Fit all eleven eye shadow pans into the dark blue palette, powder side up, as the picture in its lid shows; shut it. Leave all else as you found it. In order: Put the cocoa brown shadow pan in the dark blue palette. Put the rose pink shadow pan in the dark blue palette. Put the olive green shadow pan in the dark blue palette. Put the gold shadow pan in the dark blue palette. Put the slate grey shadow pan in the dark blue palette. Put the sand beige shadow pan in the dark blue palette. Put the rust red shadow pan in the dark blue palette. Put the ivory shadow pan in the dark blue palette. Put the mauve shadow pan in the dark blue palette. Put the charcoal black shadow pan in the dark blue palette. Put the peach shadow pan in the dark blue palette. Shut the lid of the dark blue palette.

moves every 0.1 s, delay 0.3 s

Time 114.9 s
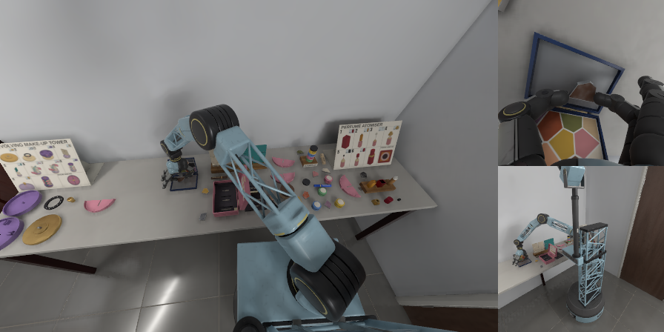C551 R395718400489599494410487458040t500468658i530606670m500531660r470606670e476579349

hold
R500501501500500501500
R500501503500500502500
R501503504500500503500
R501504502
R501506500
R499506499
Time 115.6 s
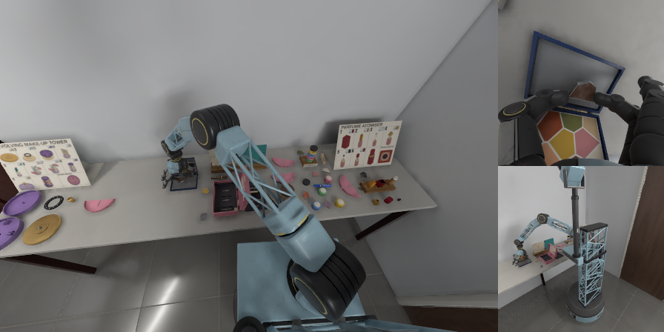C551 R395718401487599494410486458040t500468658i530606670m500531660r470606670e477579350

R500506500
R500505500
R501504500
R500504500
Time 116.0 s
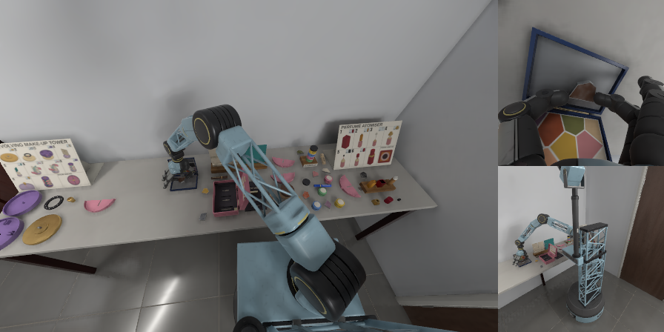C551 R396720402486599494410485458040t500468658i530606670m500531660r470606670e478580351

hold
R500502500
R501502499
R501503499
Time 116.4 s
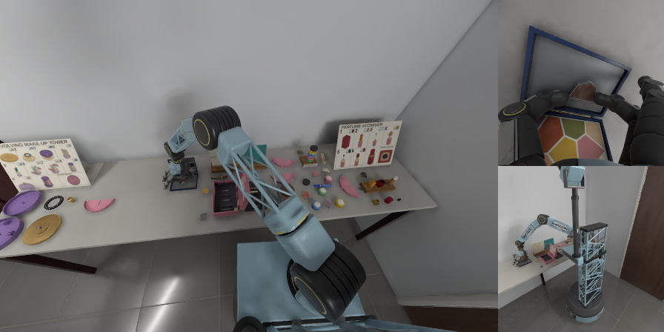C551 R395722402485599495411484458040t500468658i530606670m500531660r470606670e477581351

R500499500
R500499500
hold
hold
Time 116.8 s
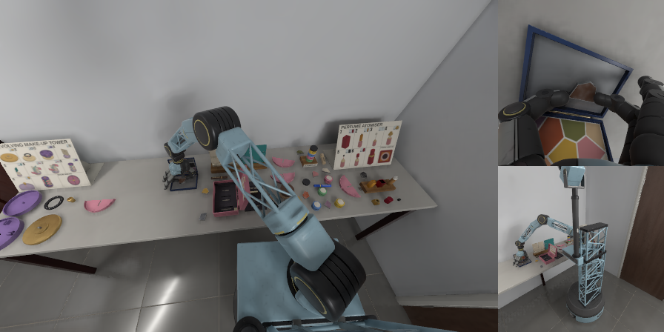C551 R395723402485599495411484458040t500468658i530606670m500531660r470606670e477582352

hold
hold
R501500499
hold
